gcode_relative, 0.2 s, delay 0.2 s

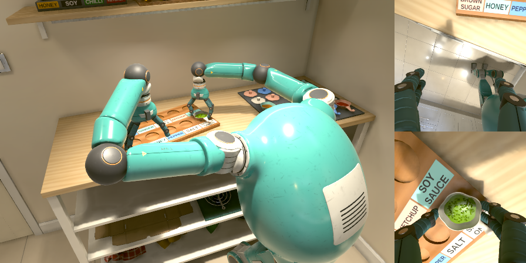R 579 -38 903, -3 0 -100, -75 -66 2, 71, tips 0 -46 145, 12 42 147, -12 41 147. L 323 359 1056, 1 0 -100, 0 -100 0, 126, tips 0 75 145, 12 -74 147, -12 -74 147. Base. Camera -391 619 1578, 70 -45 -56, -57 -82 -4

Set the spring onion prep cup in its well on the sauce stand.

T1 G91 G1 X0.0 Y0.0 Z0.0 A0.0 B0.0 C0.0 S72.7
T1 M100 (thumb) 0.0 -8.6 0.2
T1 M100 (index) 0.0 8.3 0.2
T1 M100 (middle) 0.0 7.4 0.2
